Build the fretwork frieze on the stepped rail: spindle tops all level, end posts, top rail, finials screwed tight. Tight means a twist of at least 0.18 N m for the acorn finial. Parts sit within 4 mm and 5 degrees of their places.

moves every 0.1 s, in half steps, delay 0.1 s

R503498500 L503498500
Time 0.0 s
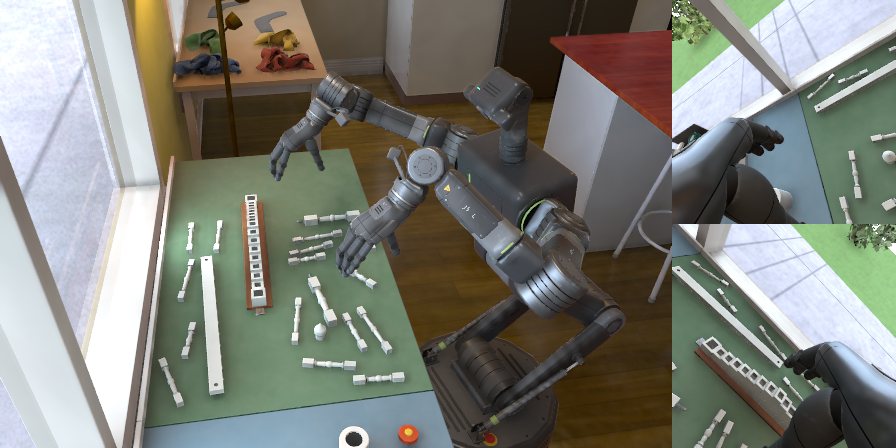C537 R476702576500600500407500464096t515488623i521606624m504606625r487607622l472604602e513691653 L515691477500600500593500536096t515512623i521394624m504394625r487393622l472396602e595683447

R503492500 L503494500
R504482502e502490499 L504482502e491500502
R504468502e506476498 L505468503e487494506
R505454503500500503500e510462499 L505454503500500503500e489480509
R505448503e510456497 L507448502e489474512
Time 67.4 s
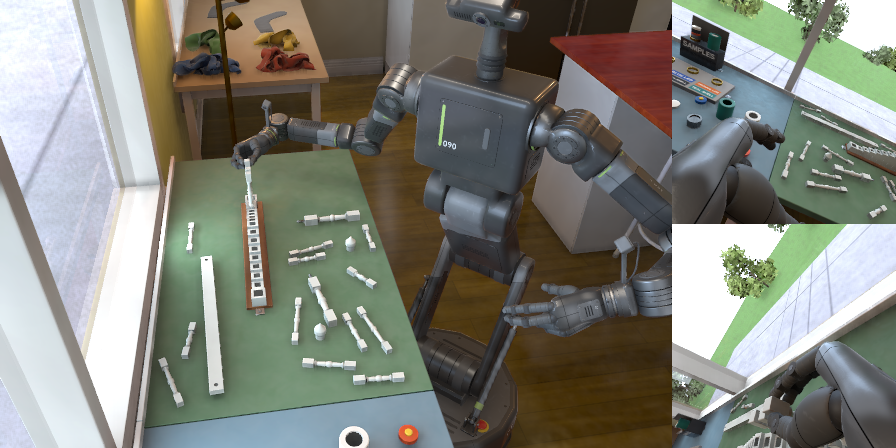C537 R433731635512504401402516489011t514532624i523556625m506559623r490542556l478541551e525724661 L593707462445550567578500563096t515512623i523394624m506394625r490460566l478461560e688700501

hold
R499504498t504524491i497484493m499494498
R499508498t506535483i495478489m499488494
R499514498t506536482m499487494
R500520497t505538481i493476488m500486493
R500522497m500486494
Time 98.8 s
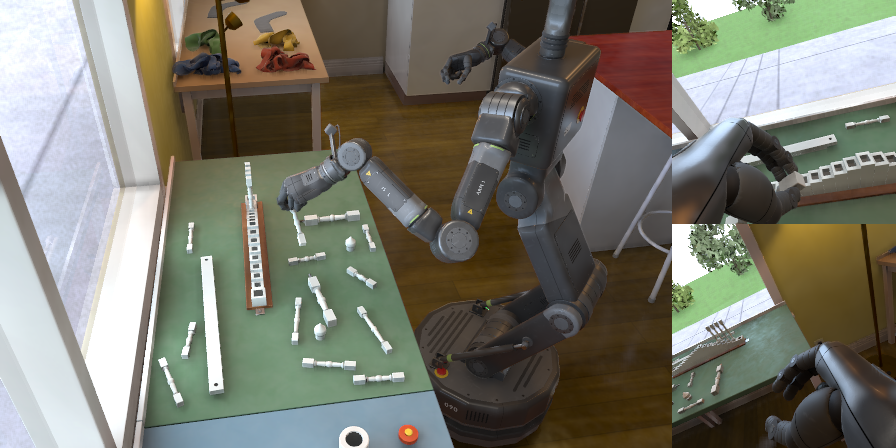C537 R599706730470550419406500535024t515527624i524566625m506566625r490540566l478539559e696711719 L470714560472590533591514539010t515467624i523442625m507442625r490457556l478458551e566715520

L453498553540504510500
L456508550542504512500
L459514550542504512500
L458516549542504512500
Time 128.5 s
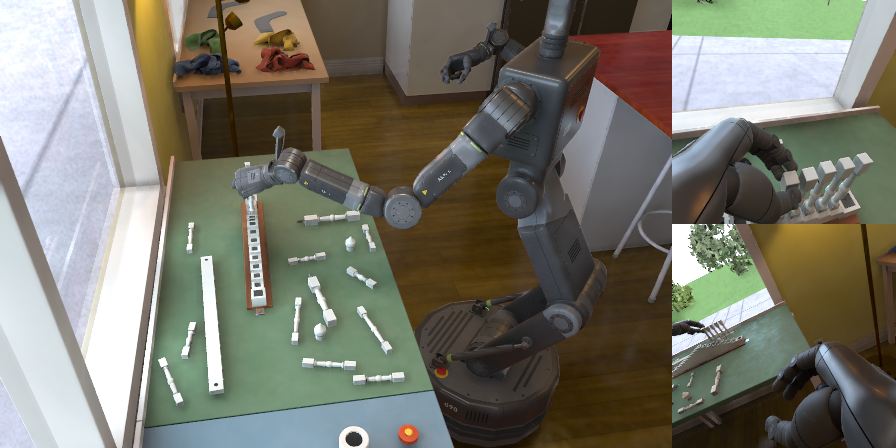C537 R599707730470550419406500535024t515527624i524566625m506566625r490540566l478539559e696711719 L438731607488574566599502516013t515468624i524440626m506440625r490460566l478461560e541719559

Lr500500497l501499497
Lt502481493i498511496m499508497r500500497l501499497
Lr500500497
Lr500500497l500500498
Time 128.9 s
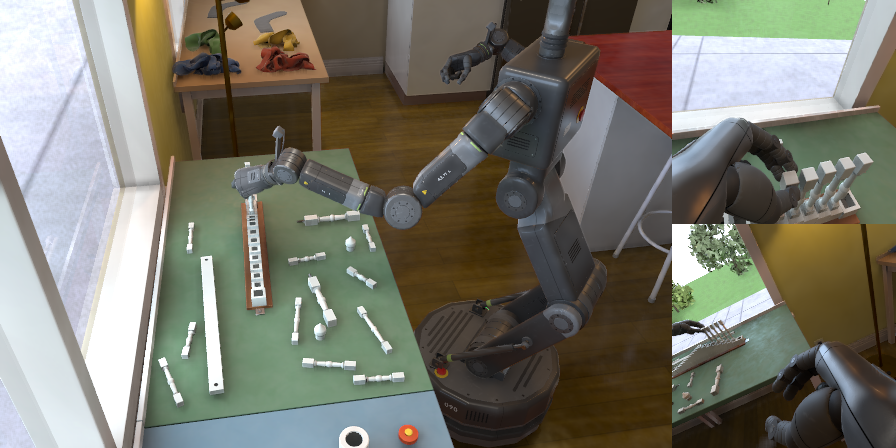C537 R599707730470550419406500535024t515527624i524566625m506566625r490540566l478539559e696711719 L438731607488574566599502516010t515466624i524441625m506441625r490460561l479460555e541719559

L500498497
L500498494504502499500r500499497l500500498
L501498492507502499500
L499498490509502498500
L498500491507500499500r499499498l500499499
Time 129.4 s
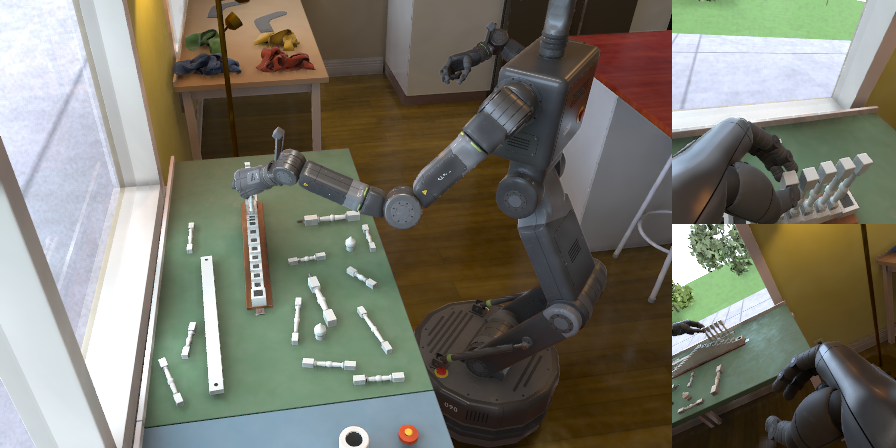C537 R599707730470550419406500535024t515527624i524566625m506566625r490540566l478539559e696711719 L438731606489573568599501515010t515466624i524441625m506441625r490459558l479460553e541719559

L500502494
L502504499
L502506499r500498499l500499499
hold
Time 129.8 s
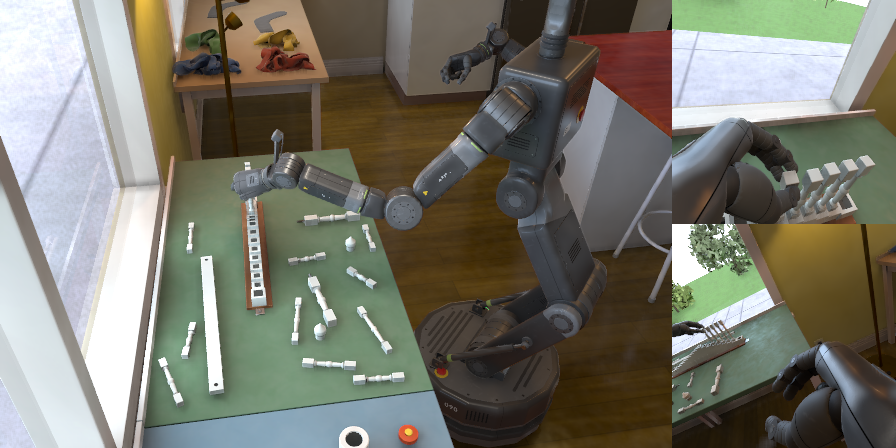C537 R599707730470550419406500535024t515527624i524566625m506566625r490540566l478539559e696711719 L438731605489570570599501515010t515466624i524441625m506440625r490458556l478459552e542719559

L500506500
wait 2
L500510500t503472488i497515494m500512494r500500501
L500514500t504465482i496519492m499516491
Lt504464482i496520492
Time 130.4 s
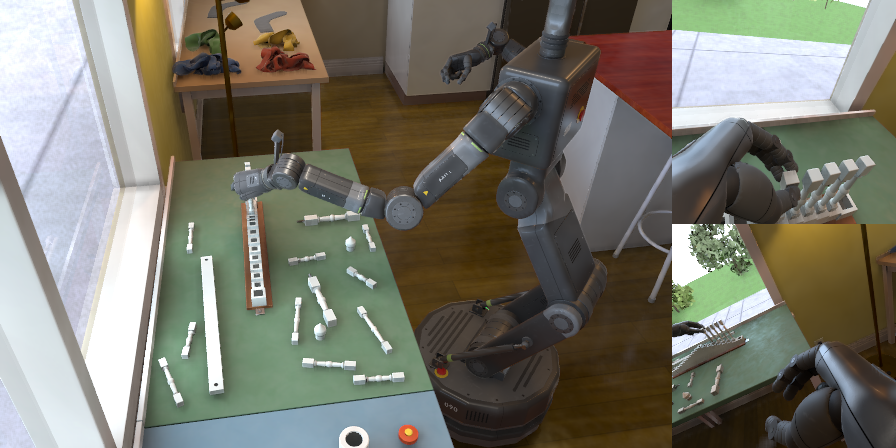C537 R600707730470550419406500535024t515527624i524566625m506566625r490540566l478539559e696711719 L438732605489570570599501515010t516466624i524441625m506441625r490457556l478458551e542719559

Lm499517492r500500499
hold
hold
hold
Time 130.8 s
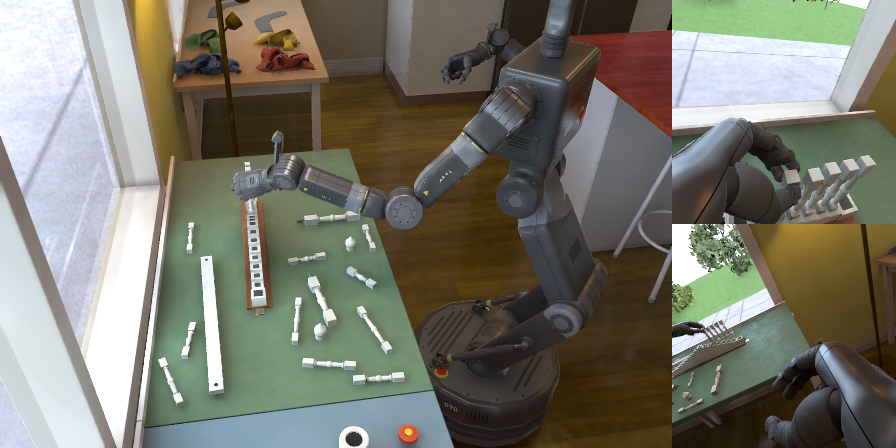C537 R600707730469550419406500535024t515527624i524566625m506566625r490540566l478539559e696711719 L438732605488570570599501515009t517465624i527442626m507441625r490457556l478458551e542719559

L501508502t502468485i493518492m498514493
L501504502t501472487i494516493m498512494
L500500500t501474489i496515494m499511495
L502498499t502481493i498511496m500508496
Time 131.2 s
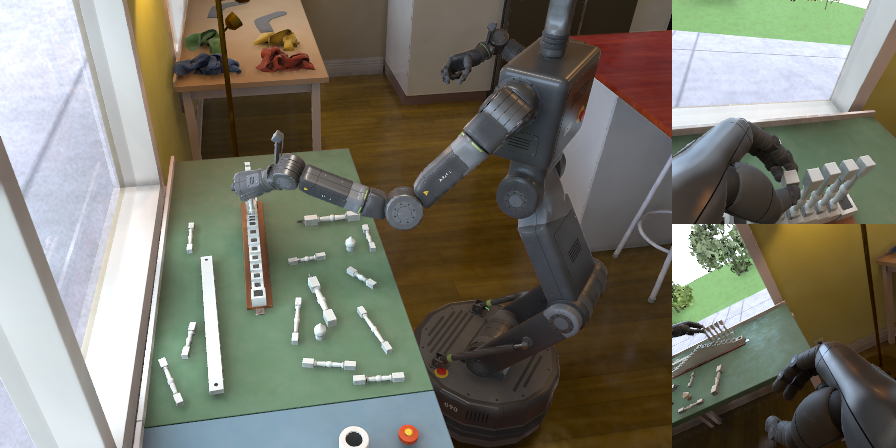C537 R600707730469550419406500535024t515527624i524566625m506566625r490540566l478539559e696711719 L438732605489570570599501515009t516465624i524441626m505441625r490457556l478458551e542719559

Lt501493498i499504499m500503499
Lt501500500i499499500m499500500
Lt500501500i500499500m500499500
Lt500501500i499498500m500499500
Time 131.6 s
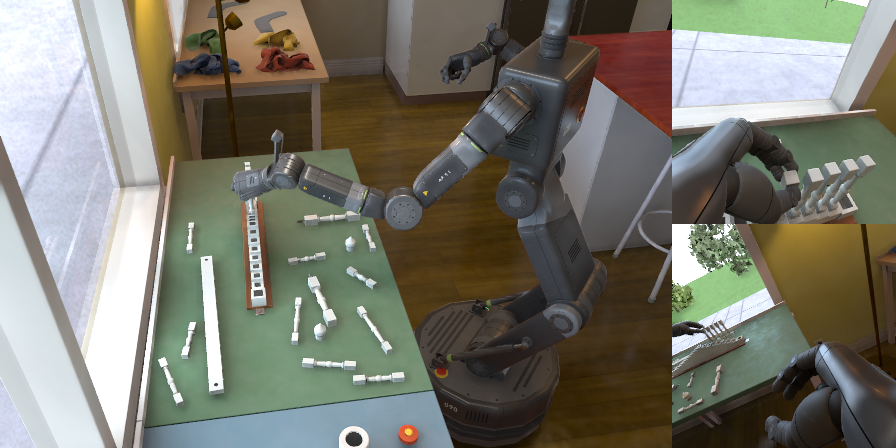C537 R599707730470550419406500535024t515527624i524566625m506566625r490540566l478539559e696711719 L438732605489571570599500515012t516467624i524440626m505440625r490457556l478458551e542719559

Lt500502500i500498500m500498500
Lt500505500i500494500m500495500r500501501l500501501
Lt500505500m501494500r500501502
Li500497499m501497500r500502506l500501504
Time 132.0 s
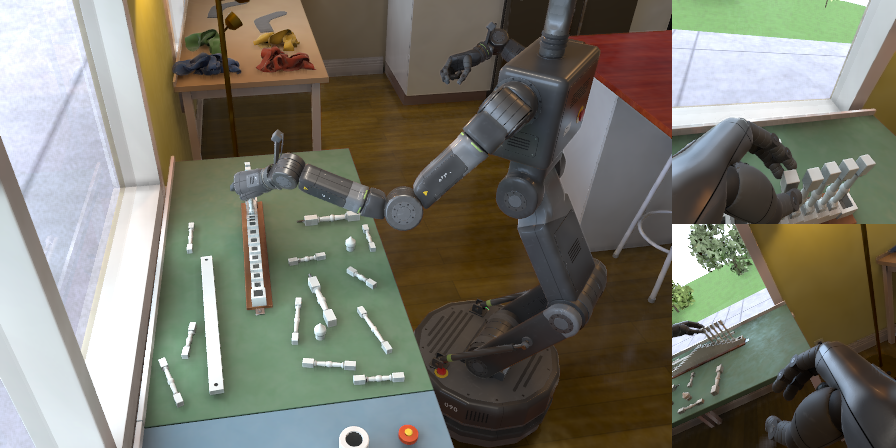C537 R599707730470550419406500535024t515527624i524566625m506566625r490540566l478539559e696711719 L438732605489571570599500515021t516471624i524435626m506435625r490457556l478459551e542719559

Lt499501500r500501504l501501504
L500496500r500501506l501501506
L500484500r500501505
L503468500r500501503l500500504
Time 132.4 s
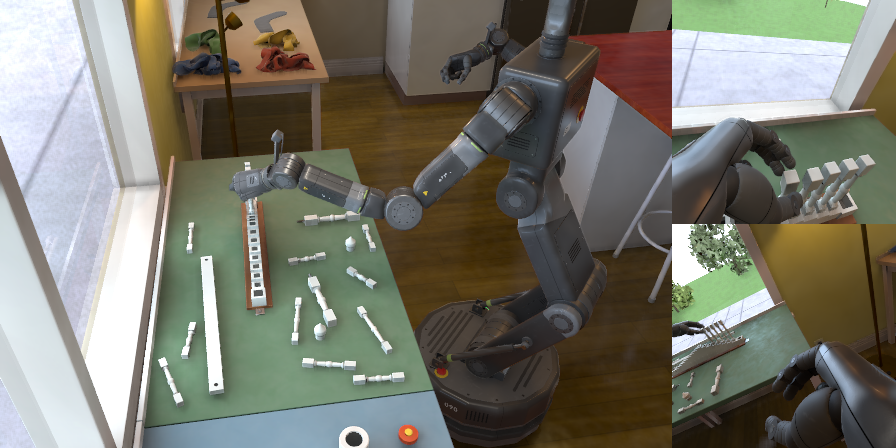C537 R599707730470550419406500535024t515527624i524566625m506566625r490540566l478539559e696711719 L438732605489571570599500515024t515473624i524434625m506433625r490459563l479461557e542719559

L513442500497500500500r500500502l500500502
L530430501492500499500
L564454504482500497500
L595498507475500495500t500503500i500497500m500497500
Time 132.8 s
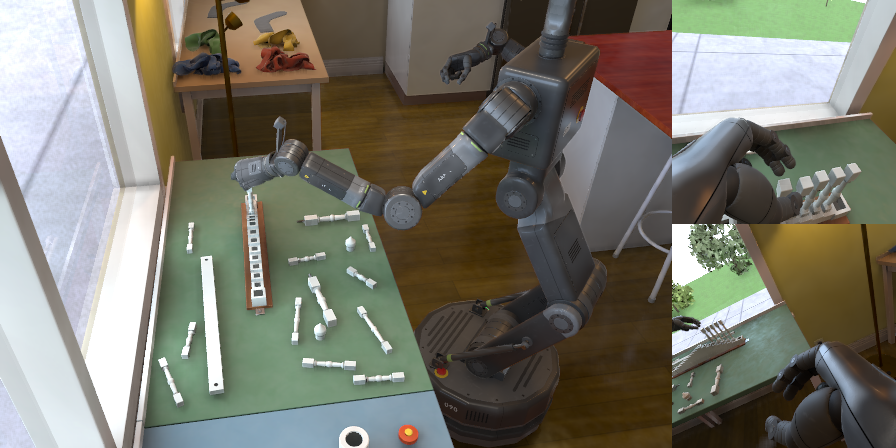C537 R599707730470550419406500535024t515527624i524566625m506566625r490540566l478539559e696711719 L441722606489573568599501515024t515473624i524434625m506433625r490460566l478461560e541718557

L614532508469500495500t500504500i500496500m500496500
L617540508469500495500
L617544508469500495500
L617546508469500495500
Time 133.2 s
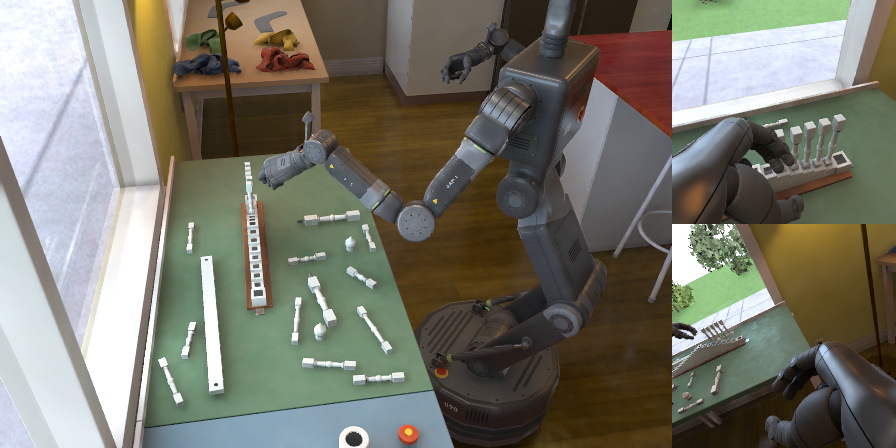C537 R599707730470550419406500535024t515527624i524566625m506566625r490540566l478539559e696711719 L462727607491585553599501516032t515476624i524430625m506430625r490460566l478461560e549724552

L617546511468500493500
L617546511468500493500
L617546511468500493500
L616548510468500493500
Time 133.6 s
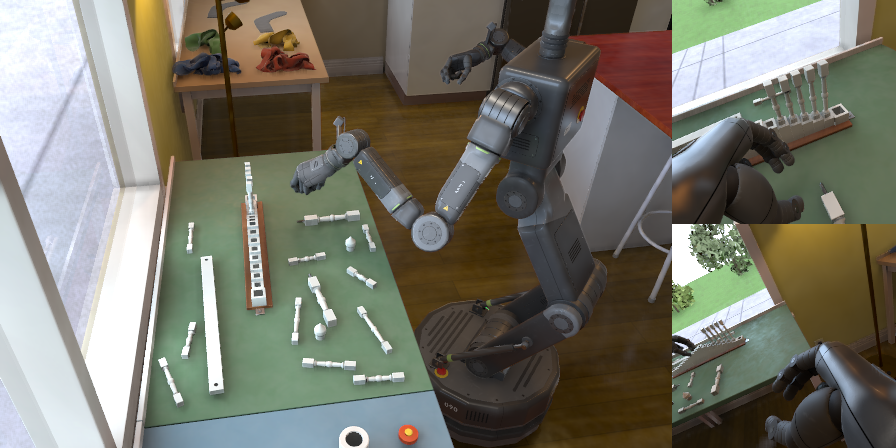C537 R599707730470550419406500535024t515527624i524566625m506566625r490540566l478539559e696711719 L483735608494594534599501516032t515477624i524430625m506429625r490460566l478461560e559729548

L616548510468500493500e538516489
L616548510468500493500
L614548508468500493500
L610550509469500495500
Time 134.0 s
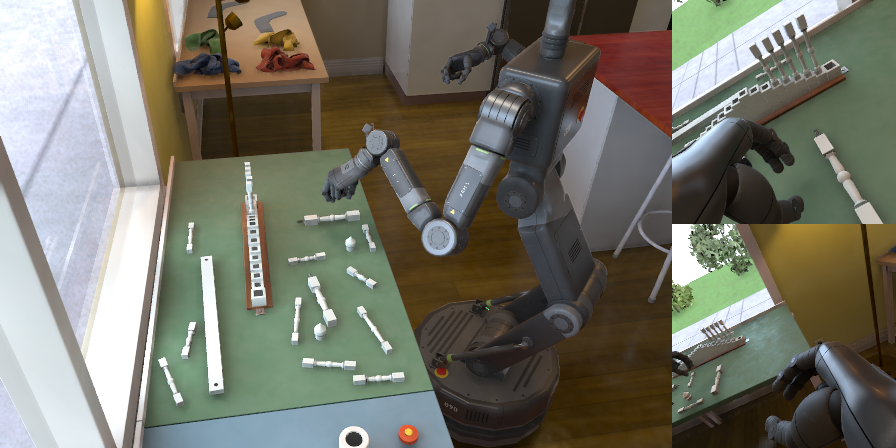C537 R600707730470550419406500535024t515527624i524566625m506566625r490540566l478539559e696711719 L505744609497599515599501517032t515477624i524430625m506429625r490460566l478461560e567732546

L589562509471500496500
L565574505474500494500
L535570504481500496500
L513552502489500496500
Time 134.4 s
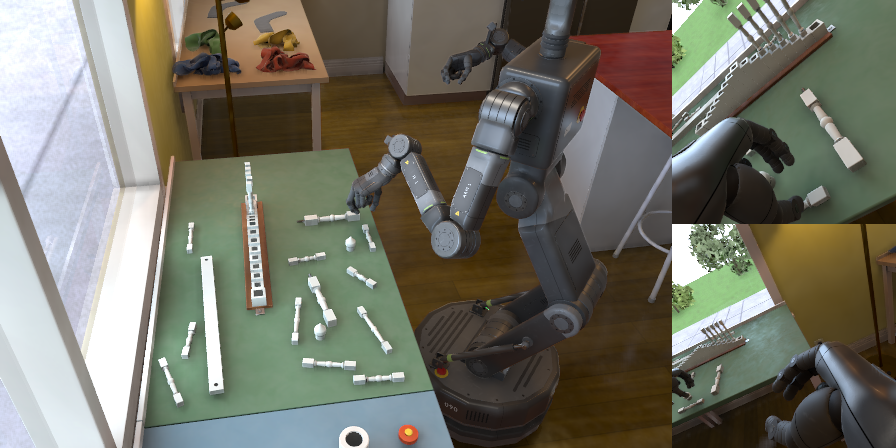C537 R600707730469550419406500535024t515527624i524566625m506566625r490540566l478539559e696711719 L521756610500600497599501517032t515477624i524430625m506429625r490460566l478461560e574736547

L498526501
L496510498499500498500
hold
hold
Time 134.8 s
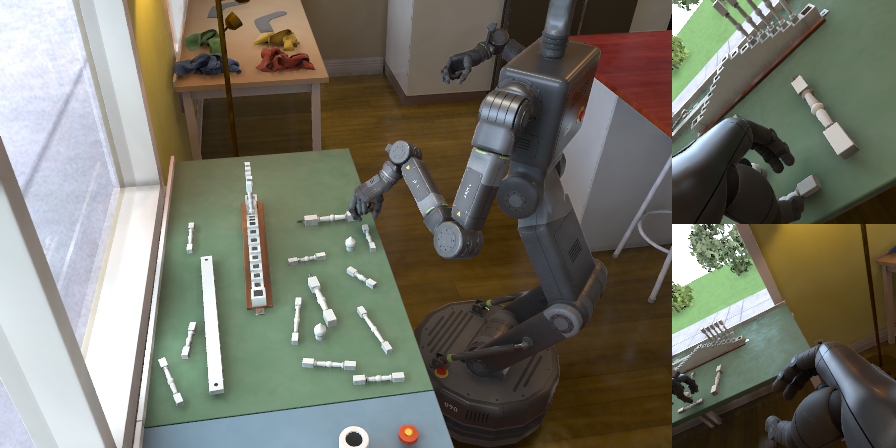C537 R600707730469550419406500535024t515527624i524566625m506566625r490540566l478539559e696711719 L522761610501600493599500517032t515477624i524430625m506429625r490460566l478461560e576736548

hold
hold
hold
L496500498
L494500500
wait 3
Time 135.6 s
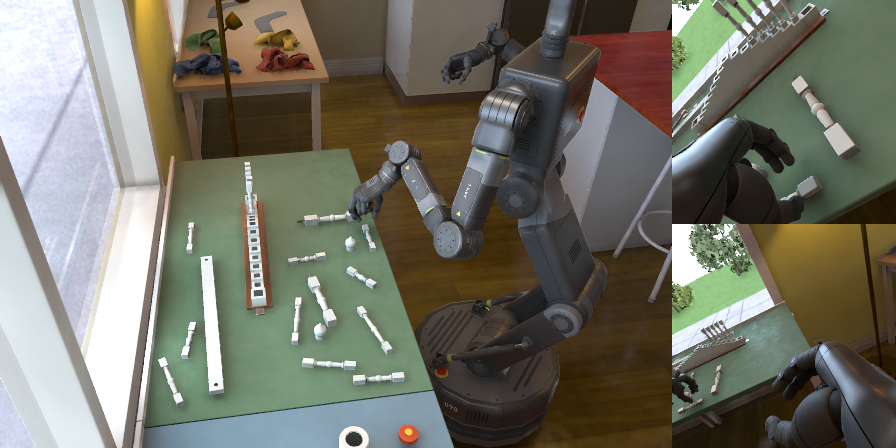C537 R600707730469550419406500535024t515527624i524566625m506566625r490540566l478539559e696711719 L521761610501600493599500517032t515477624i524430625m506429625r490460566l478461560e576736548

L500508500
L500516500
L497530500
L497536500e504498492
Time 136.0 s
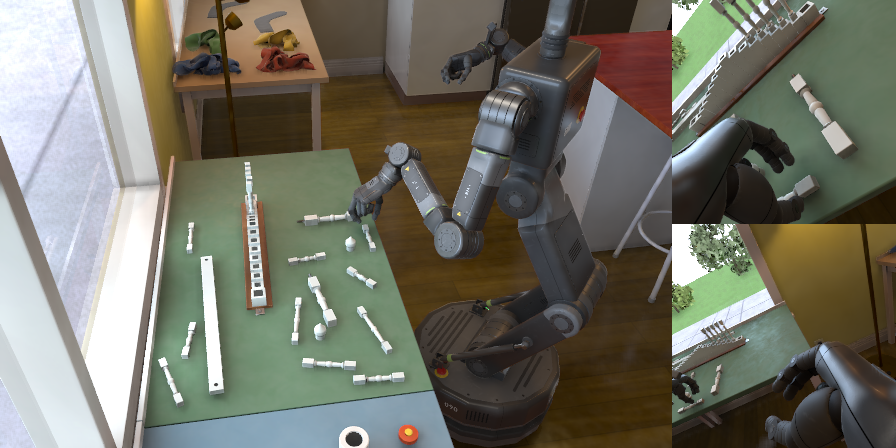C537 R600707730469550419406500535024t515527624i524566625m506566625r490540566l478539559e696711719 L522763610501600493599500517032t515477624i524430625m506429625r490460566l478461560e576736548

L497538500
L499532498t500497500i500502500m500503500
L499526498i499500500m500501500
L499520498t501490498i499503499m500504498r500500498l501500499
